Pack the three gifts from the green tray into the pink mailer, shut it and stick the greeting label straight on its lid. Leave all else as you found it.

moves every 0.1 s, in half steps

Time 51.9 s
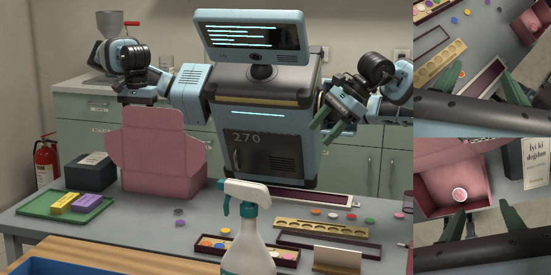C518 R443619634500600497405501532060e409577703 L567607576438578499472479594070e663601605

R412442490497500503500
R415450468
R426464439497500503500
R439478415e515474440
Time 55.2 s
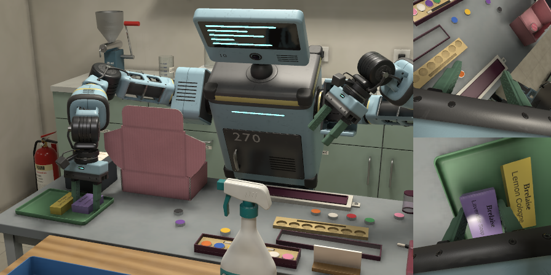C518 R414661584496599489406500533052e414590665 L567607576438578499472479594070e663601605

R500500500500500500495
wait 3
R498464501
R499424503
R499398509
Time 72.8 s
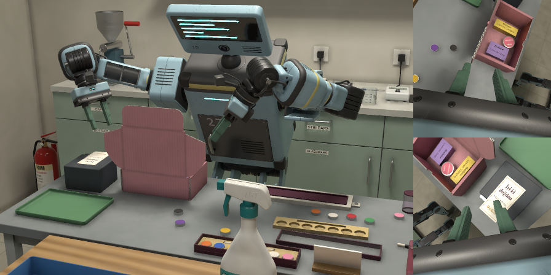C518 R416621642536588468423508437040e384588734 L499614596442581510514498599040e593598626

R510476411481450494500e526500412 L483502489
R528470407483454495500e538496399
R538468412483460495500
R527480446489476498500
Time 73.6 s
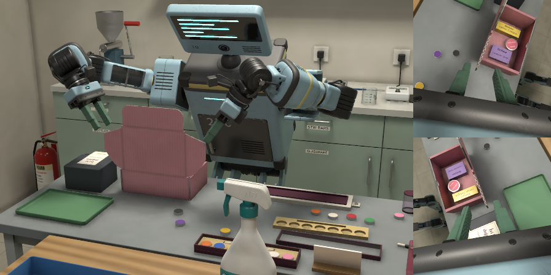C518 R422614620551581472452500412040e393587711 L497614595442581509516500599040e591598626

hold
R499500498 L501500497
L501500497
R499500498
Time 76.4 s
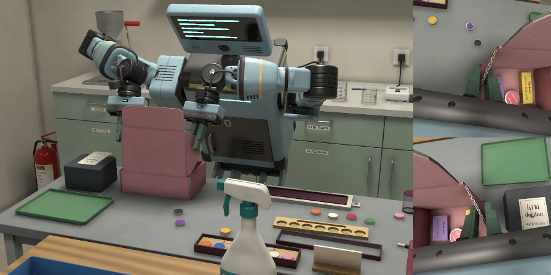C518 R435625620491581442401501517013e400569716 L486624602471581448412500548010e578584629

hold
R500498500500502500497
hold
hold
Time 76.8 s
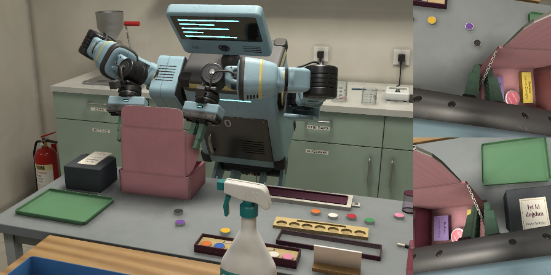C518 R435625620491581442401501517009e400569716 L486624602471581448412500548010e578584629

R500500500501506502500 L500500500500494500500
R500500500499508503517e502504493 L500500500499492498516
R496500499499482503500 L503500497499516498500
R490500502500452500536 L507500495500548500527
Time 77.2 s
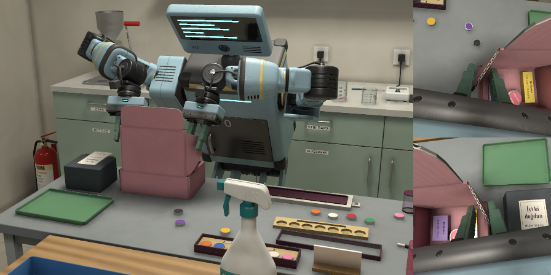C518 R435625620492581442401500514023e399571716 L486624602471581449413500550026e579585629

R486488507502438499500 L514488497500564500500
R486476514500434500518e458552532 L522476501500566500516e568518499
R468464522490436497500e453564547 L539462497495562508500e588522502
R441458532478442491500e446576568 L564456488488556521500e614538514
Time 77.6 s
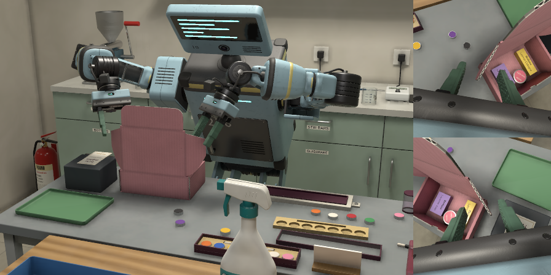C518 R429619623524578442407501463055e389582725 L493618601446578468450500586056e595590628

R432464524472446487500e457576562 L567466478487554528500
R442490500474448486500 L543490465491554529500
R455512476480446486500 L519512453494554525500
R466524464482446485500 L505524449495552523500e489596487
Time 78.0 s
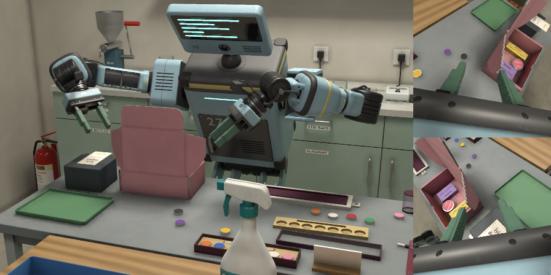C518 R417618622554563445428501431055e383595730 L502616593423563490486500599056e611603630

R486528460484448485500 L488528460499552520500e450600480
R502532459486450486500 L474534469500552517500e422584479
R508526463490458489500 L471526479499542515500
L483518489
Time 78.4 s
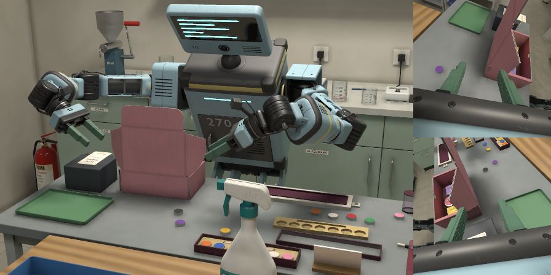C518 R417624614576553461454500411055e389603712 L497623586417553516519500598056e598620626

L496502499499506503500
R499496504
R500500500500500500500
hold
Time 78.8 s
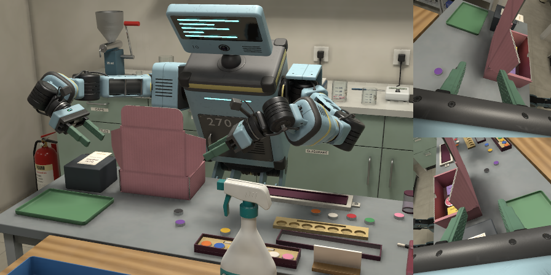C518 R417623615576553461454500411055e390604711 L497622587417553517520500598056e597620626

hold
L500500500
hold
R499498503 L499500503
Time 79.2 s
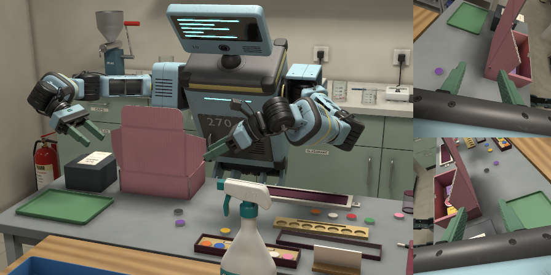C518 R417624615576553461455500411055e390604711 L497622587417553516520501598056e597620626

hold
L499500503
R501500502
L500500500
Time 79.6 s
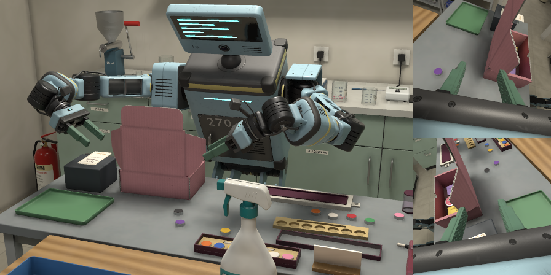C518 R417623615576553461454500411055e389604711 L497622587417553516520500598056e597620626

R502500499500498500497 L498500501500500500496
R519508493497484499500 L482504515499508503500
R541516490494468496500 L463508533496518508500
R552516498494472496500 L458510543496516508500
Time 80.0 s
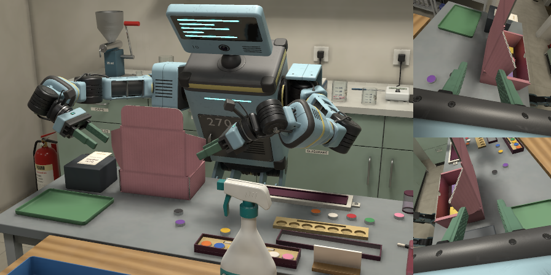C518 R422626614581551472468499405052e393605705 L492624592417551522527503596052e594622626

R552508515497486499500 L464504549
R553498523 L465500551
R557498518 L462498548e490496497
R554500502 L457500533
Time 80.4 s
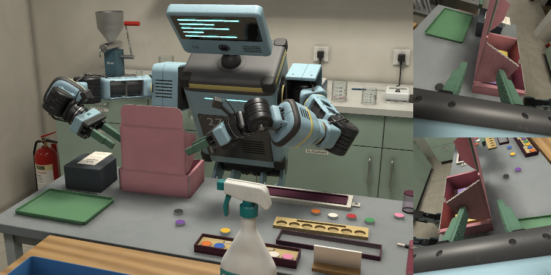C518 R434626617582550474471498404052e391606708 L484624602417550523529504596052e592624626

R548500491 L456502518
R541500485 L458502509
R532500482500502500491 L465500504500500500492
R523500481 L471500498
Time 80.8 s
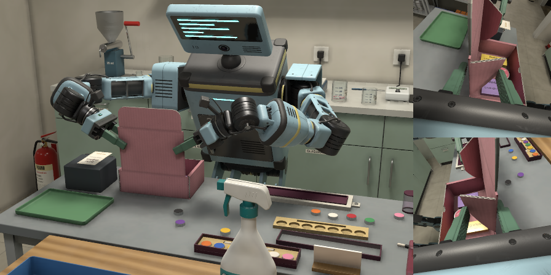C518 R442626614582550474471498404044e392605706 L476624603417550523529503596045e586623625

R512500481500500500484 L480500490500498500478
R504500482 L486500486
R499502485500500500490 L493500486500500500490
R499502492500500500490 L497500492500500500488
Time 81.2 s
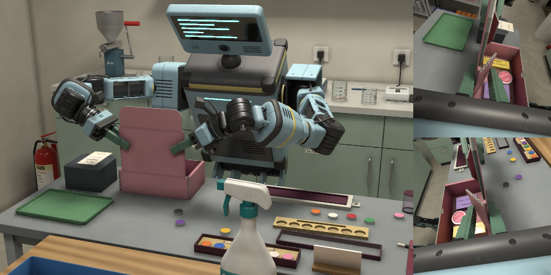C518 R442626611582550474471498404021e395605702 L473624601417550523529503596019e582623625

R499502498500500500490 L500500500500500500490
R500500500500502500490 L501500502500500500491
R499500503500502500493 L500500500500500500494
R498500501
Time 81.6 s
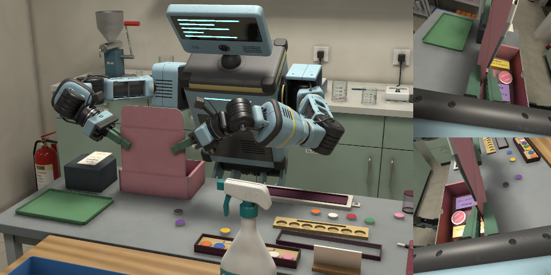C518 R442626611582550474471498404007e395605702 L473624601417550524529503596008e582623625

R500500500498500501528 L502500499500498500528
R502500510 L505500509
R504500524500500500540 L510502522500500500540
R502500529500500500534 L516502526500500500532
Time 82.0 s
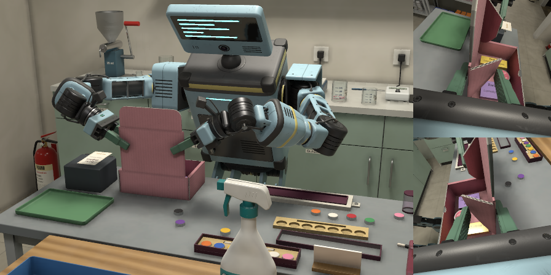C518 R443626614582550474471498404043e393605704 L475624603417550523529503596045e584623625

R494502525500500500537 L520500520500500500537
R486508520505502515500 L529500504e530498502
R484514514512502532500 L538500493e535494502
R491508510508500529500 L550498486
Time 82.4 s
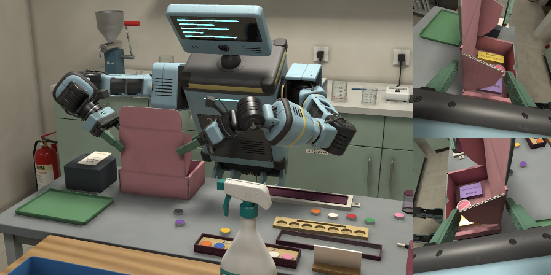C518 R440628618574563476471498404080e391602708 L482624605417550523528503596082e591623625

R497504503504500511477 L560498483499500498476
R498502501501500502500 L552470496497500492500
R500502500 L540432517495500487500
R503504509489500504500 L530408532494500483500
